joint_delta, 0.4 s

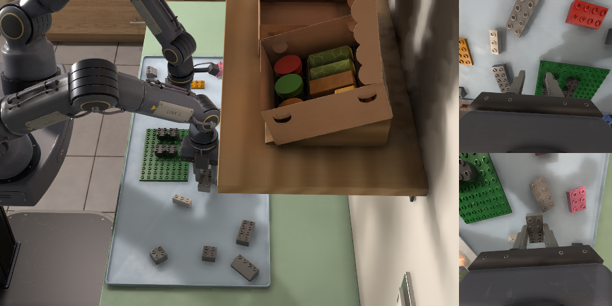R joints -2 56 9 82 -37 51 -49, 549 -129 63, 1 0 -100, 99 -15 1, 30. L joints -17 49 -8 99 -23 39 34, 477 107 67, 0 1 -100, 5 -100 -1, 43. Torso joints 531. Base. Camera 646 -1364 1449, -2 69 -72, 100 2 -1

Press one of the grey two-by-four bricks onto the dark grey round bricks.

R378488438557562465827470 L618507503380524569403500 B500500500
